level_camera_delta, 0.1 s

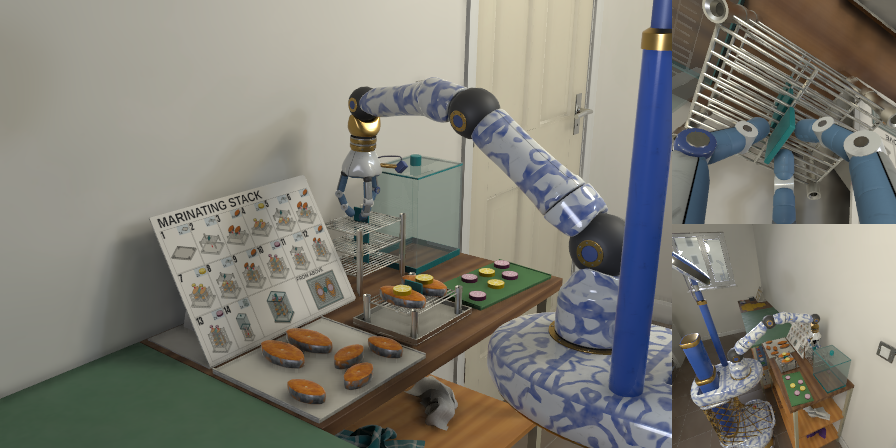R 48 533 1759, -5 100 4, -66 0 -75, 24, tips 0 -23 147, 16 9 146, -16 9 146. Base. Camera 704, 0 30 95, 100 1 0

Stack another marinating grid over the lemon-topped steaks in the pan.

R500504499500500500501t500502500i502501500m498501500 B500500500
